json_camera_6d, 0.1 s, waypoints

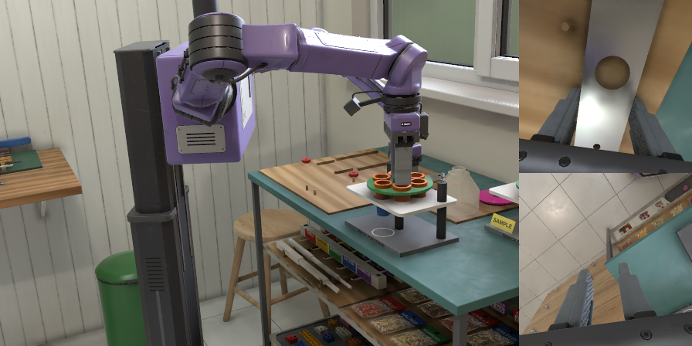R 263 3 1167, 6 95 29, 3 -30 95, 32. L 433 29 1873, 7 95 30, 47 23 -85, 57. Base. Camera 634, -7 -95 -30
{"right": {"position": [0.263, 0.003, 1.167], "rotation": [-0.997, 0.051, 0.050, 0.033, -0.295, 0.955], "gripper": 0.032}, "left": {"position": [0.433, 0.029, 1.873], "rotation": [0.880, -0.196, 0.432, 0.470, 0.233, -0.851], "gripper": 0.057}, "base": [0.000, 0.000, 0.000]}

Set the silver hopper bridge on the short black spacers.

{"right": {"position": [0.263, 0.003, 1.168], "rotation": [-0.997, 0.057, 0.053, 0.034, -0.297, 0.954], "gripper": 0.032}, "left": {"position": [0.429, -0.012, 1.847], "rotation": [0.878, -0.197, 0.436, 0.474, 0.236, -0.848], "gripper": 0.047}, "base": [0.000, 0.000, 0.000]}
